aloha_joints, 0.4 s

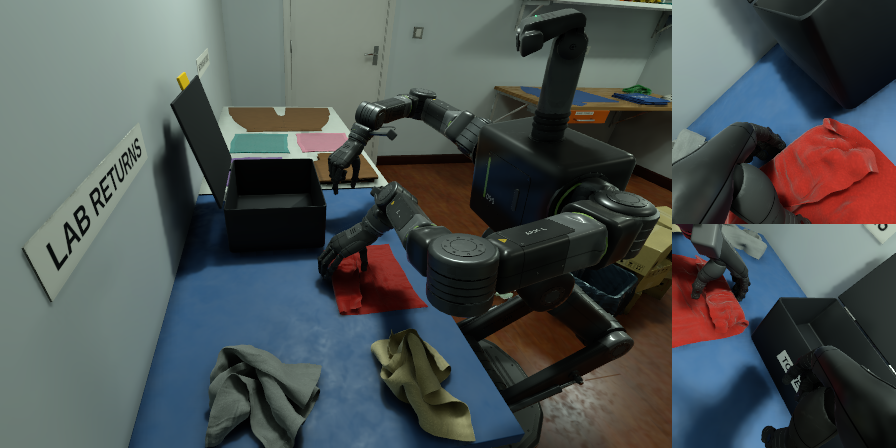R joints 134 85 -121 128 88 -56 13, 416 -291 112, -1 0 -100, 85 53 0, 36, tips 15 11 124, 15 82 126, 7 43 74, -10 40 66, -22 39 59. L joints 96 15 -99 111 47 -86 99, 466 -29 18, 0 1 -100, -100 3 0, 86, tips 15 4 124, 21 -97 125, 4 -98 126, -13 -98 122, -28 -98 106. Torso joints 188. Base. Camera 643 629 577, -19 -82 -53, -98 19 5
[1.673, 0.264, -1.732, 1.936, 0.816, -1.506, 1.720, 0.90, 0.015, 0.004, 0.124, 0.021, -0.097, 0.125, 0.004, -0.098, 0.126, -0.013, -0.098, 0.122, -0.028, -0.098, 0.106, 2.340, 1.480, -2.104, 2.235, 1.533, -0.970, 0.219, 0.38, 0.015, 0.011, 0.124, 0.015, 0.082, 0.126, 0.007, 0.043, 0.074, -0.010, 0.040, 0.066, -0.022, 0.039, 0.059, 0.188, 0.000, 0.000, 0.000]

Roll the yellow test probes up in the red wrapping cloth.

[1.681, 0.263, -1.740, 1.936, 0.821, -1.500, 1.726, 0.83, 0.015, 0.001, 0.124, 0.021, -0.095, 0.125, 0.004, -0.096, 0.126, -0.013, -0.095, 0.122, -0.028, -0.097, 0.107, 2.339, 1.479, -2.105, 2.234, 1.533, -0.969, 0.219, 0.38, 0.015, 0.012, 0.124, 0.015, 0.082, 0.126, 0.007, 0.043, 0.074, -0.010, 0.040, 0.066, -0.021, 0.039, 0.059, 0.188, 0.000, 0.000, 0.000]
